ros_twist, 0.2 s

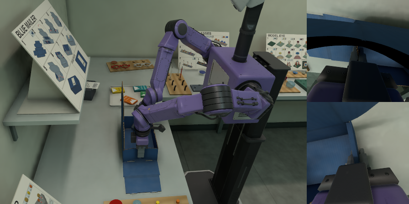R 509 -33 845, 41 -6 -91, -3 -100 5, 15. L 502 188 855, 0 0 -100, -5 -100 0, 7. Base. Camera 626 988 1661, -16 -82 -54, -99 15 8

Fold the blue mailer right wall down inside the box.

right_twist: {linear: {x: 0.001, y: 0.001, z: 0.015}, angular: {x: 0.00, y: 0.00, z: 0.00}}
right_gripper: {position: 0.013}
left_twist: {linear: {x: 0.000, y: 0.000, z: 0.000}, angular: {x: 0.00, y: 0.00, z: 0.00}}
left_gripper: {position: 0.000}
cmd_vel: {linear: {x: 0.000, y: 0.000}, angular: {z: 0.00}}
